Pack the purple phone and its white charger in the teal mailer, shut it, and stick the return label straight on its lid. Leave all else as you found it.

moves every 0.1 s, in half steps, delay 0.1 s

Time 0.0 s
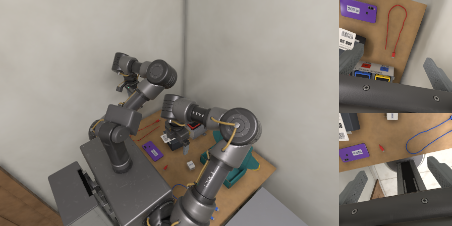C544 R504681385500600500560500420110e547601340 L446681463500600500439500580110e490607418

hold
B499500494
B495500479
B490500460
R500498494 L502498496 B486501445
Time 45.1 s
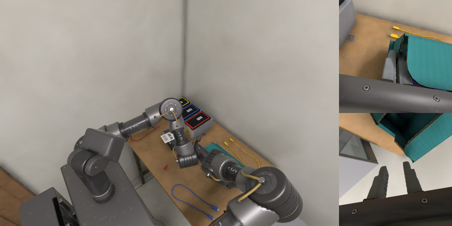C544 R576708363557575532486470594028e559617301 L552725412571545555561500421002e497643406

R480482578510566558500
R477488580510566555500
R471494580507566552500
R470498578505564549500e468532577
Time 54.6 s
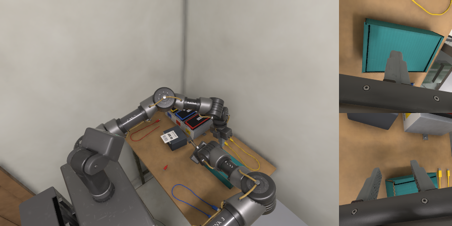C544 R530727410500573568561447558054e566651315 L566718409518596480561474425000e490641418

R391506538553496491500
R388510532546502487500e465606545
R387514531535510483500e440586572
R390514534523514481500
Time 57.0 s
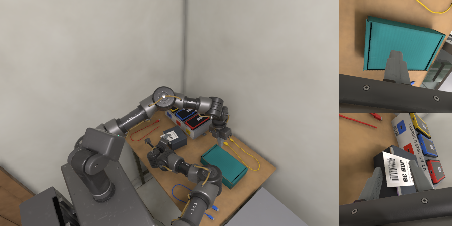C544 R487732436520538590547415525049e536687344 L566718409517596480561474425000e490640419

hold
R500500500500500500460
R500500500500500500460
R500500500500500500460
R499500498500500500467
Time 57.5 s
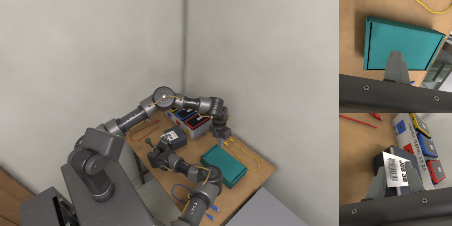C544 R487732436520538590547415525026e536687344 L566718409517596480561474425000e490640419

hold
hold
hold
R504504502500500500500
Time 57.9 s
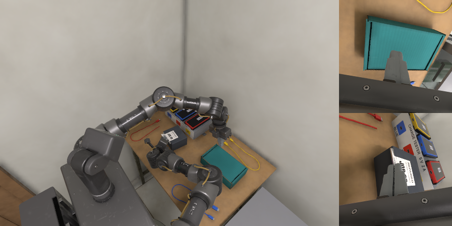C544 R487731435520537590547415525000e536687344 L566718409517597480561474425000e490640419

hold
hold
R504494502
R504482502
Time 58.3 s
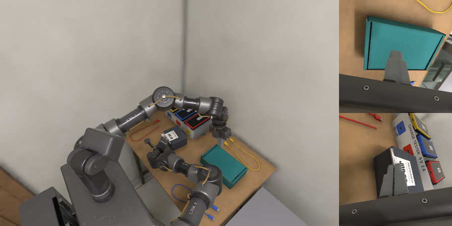C544 R487731436520537591547415525000e536687344 L565718409517596480561474425000e490640419

R504460502
R504446499
R511438491502496499500
R526440481505492496500
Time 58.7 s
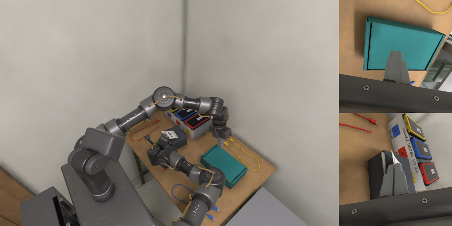C544 R487723435520538590547415525000e538688342 L566718409517596480561474425000e490640419

R549448468506486495500e568448460
R570454459508482494500
R586464450506478492500
R591472446505476493500
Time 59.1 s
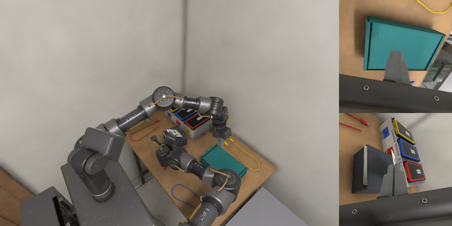C544 R498713429512533594541413526000e550680335 L566718409517596480561474425000e490640419

R594482444505478496500
R591492443503482497500e574474395
R591502441502486499500e562490394
R590508439500488497500e554498394
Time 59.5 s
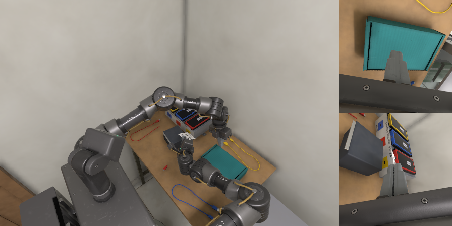C544 R516710418500531595534411529000e567670315 L566719409517596480561474425000e490640419

R590514436500492500500e545508393
R590520433e538504394
R590522436498498501500e529506402
R591524438496498501500e523504404
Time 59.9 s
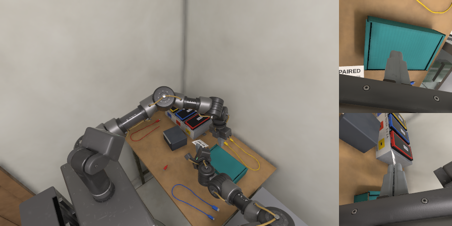C544 R534713405496531595533411531000e576670294 L566719409517596480561474425000e490640419

R593522442495500504500e517498412 L500498500
R595522445495504504500e512494419
R598514458494508505500
R596508474492512506500
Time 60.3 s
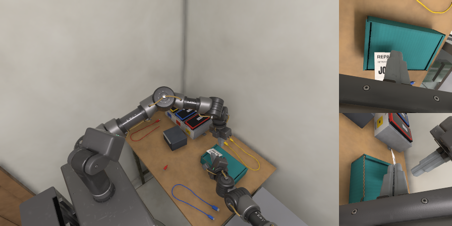C544 R553718394496534594535412533000e580670276 L566718409517596480561474425000e490640419

R575502489494512505500
R553498497495510504500
R525498502497506503500
hold
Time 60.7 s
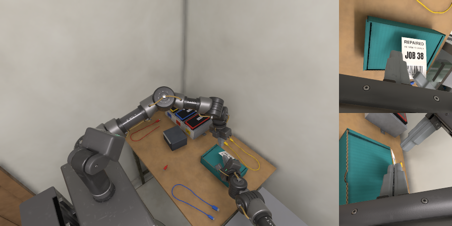C544 R567718392501537593541415534000e581668270 L566718409517596480561474425000e490640419

R500500500
hold
hold
R497506500 L505502493
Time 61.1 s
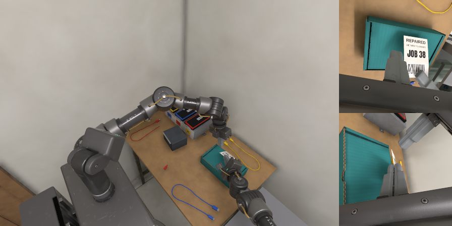C544 R568718392502538593541415534000e581667270 L566718409517597480561474425000e490640419

R496516498 L511506485
R490528495 L522510473
R489536491e498524501 L531514466
R485540489e499526498 L536520459
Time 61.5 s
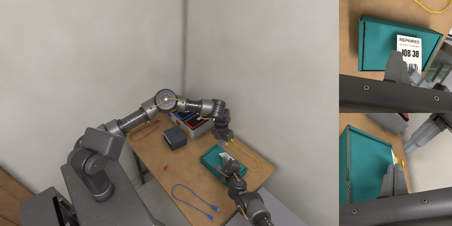C544 R566722391502538593541415534000e581670270 L569720406517596480561474425000e492641416

R485538489e499524498 L533524461
R487536490 L528532465
R491528492 L522534473500500500500
R493522495 L514538480
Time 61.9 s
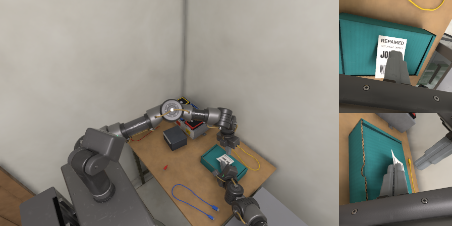C544 R564729389502538593541415534000e581674270 L575725399517597480561474425000e498647406

R496514498 L508538488
L505536496
L502532499
L500526500
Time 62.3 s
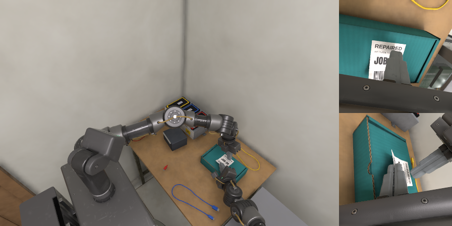C544 R563732389502538593541415534000e580677270 L577732396516597480561474425000e500653402

L500520500
L500514500
L500510500
hold
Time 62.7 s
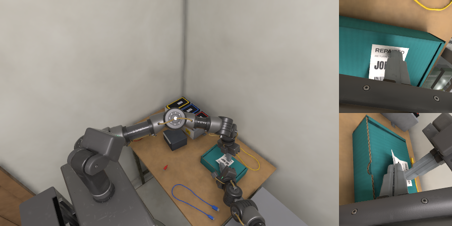C544 R563732389502538593541415533000e580677270 L577736396517597480561474425000e501656402

hold
R499500498500498500512
hold
hold
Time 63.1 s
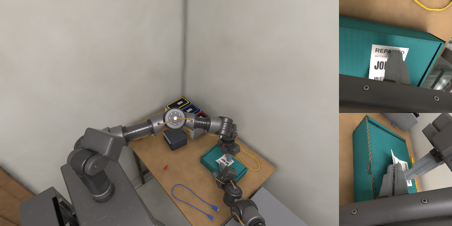C544 R563732389502538593541415534008e580677270 L577736396517596480561474425000e501656402

hold
R500500497
R502496490
R502488477
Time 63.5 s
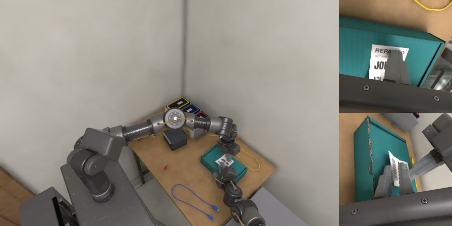C544 R563731388501538593541415534012e580677270 L577736396517596480561474425000e501656402

R502482462
R501474449 L499502498
R505464441 L497496497
R508452438500500500512e497458432 L491492492
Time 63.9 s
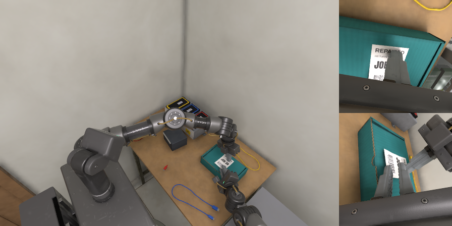C544 R563727380502538593541415534012e581675262 L577736396517597480561474425000e501656402

R509442434498500501500 L479486484
R511434433498500501537 L473490481
R511432433 L473500481
R511432436500500500522 L479512484
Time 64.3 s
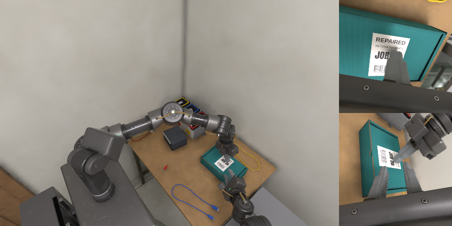C544 R565716367502538592541416534035e579666247 L573734393517597480561474425000e499652407

R512434437 L488514489
R507446447502500499500 L493506495
R505460459e478478450 L493494495
R502478477 L485490489
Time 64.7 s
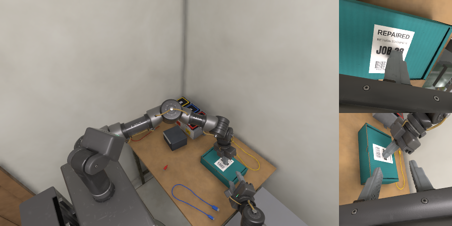C544 R567704355502538593541415533050e574659232 L571736391517597480561474425000e497652410

L479488484e490478513
R502496499 L474496482
L476506481
R500500500 L481516484
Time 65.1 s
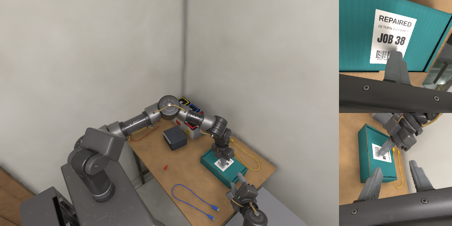C544 R568702353502538593541415534050e573657228 L567734388517597480561474425000e495649413

L491516492
L496512498
hold
hold
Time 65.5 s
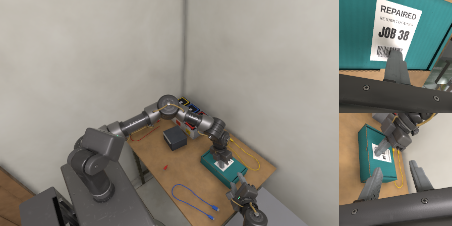C544 R568702353502537593541415533050e573657228 L565736387517596480561474425000e494649415

hold
L500498500
L497488500
L493470501
L481452503501500502511
L466440503500502503500
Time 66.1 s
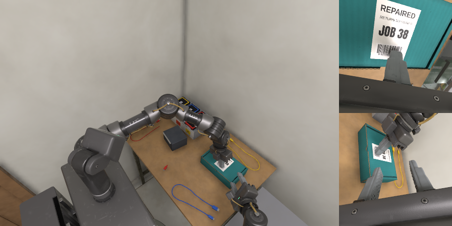C544 R568702353502538593541415534050e573657228 L564734387517597480561474425000e494648416

L451436507500502503540
L441436511498502501537
L435436513498502501528
L435440513498500501500
